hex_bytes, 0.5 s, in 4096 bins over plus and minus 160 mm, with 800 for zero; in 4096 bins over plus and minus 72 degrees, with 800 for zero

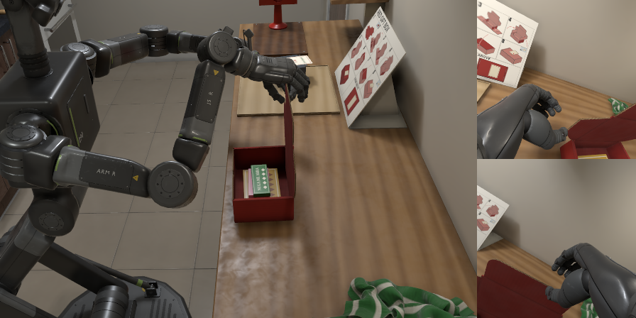R 92 562 1039, 33 93 17, 94 -34 0, 30, tips 15 25 125, 21 69 125, 4 69 125, -13 69 122, -28 72 109. L 93 700 1291, 12 47 -88, -98 -7 -17, 30, tips 15 -25 124, 21 -69 125, 4 -70 125, -13 -70 121, -27 -72 109. Base. Camera 1746, -3 58 81, 100 5 0

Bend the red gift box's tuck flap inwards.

7C176897C800800800B0D800800800800800800800800800800800800800800800800800800800800800B06800800800800800800800800800800800800800800800800800800
